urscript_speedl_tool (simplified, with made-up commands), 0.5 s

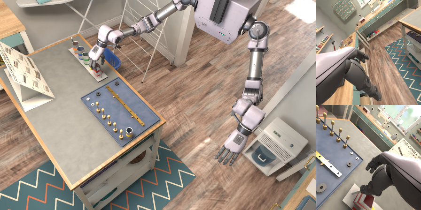R -280 1129 1069, -1 100 1, -62 0 -78, 48, tips 15 16 124, 23 79 125, 5 78 125, -11 40 66, -27 38 60. L 407 1000 457, 0 100 0, 63 0 78, 96, tips 15 12 123, 26 -105 124, 5 -106 125, -16 -106 122, -40 -102 103. Base. Camera 1292, 7 82 57, 100 -9 0

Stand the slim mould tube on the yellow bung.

right: speedl(in_tool([0.194, 0.052, -0.001, -0.01, 0.00, -0.70]), a=5)
right: rq_move(128)
right: set_thumb([0.000, 0.000, 0.000])
right: set_index([0.000, 0.000, 0.000])
right: set_middle([0.000, 0.000, 0.000])
right: set_ring([0.000, 0.000, 0.000])
right: set_little([0.000, 0.000, 0.000])
left: speedl(in_tool([0.000, 0.000, 0.000, 0.00, 0.00, 0.00]), a=5)
left: rq_move(0)
left: set_thumb([0.000, 0.000, 0.000])
left: set_index([0.000, 0.000, 0.000])
left: set_middle([0.000, 0.000, 0.000])
left: set_ring([0.000, 0.000, 0.000])
left: set_little([0.000, 0.000, 0.000])
set_base([0.000, 0.000, 0.000])
